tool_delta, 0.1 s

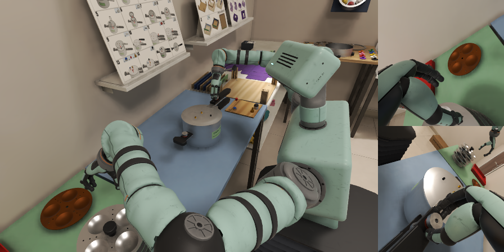R 113 513 1023, 0 100 -1, -43 -1 -90, 28, tips 13 19 105, 20 60 106, 5 58 105. L -261 468 410, 0 100 0, 100 0 -9, 59, tips 12 -4 104, 18 -75 105, 3 -76 105. Base. Camera 685, -3 56 83, 100 5 0

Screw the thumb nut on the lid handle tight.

R501500495501500466508t500496500i500504499m500506500 L500500500500500500501t500500500i500500500m500500500 B500500500
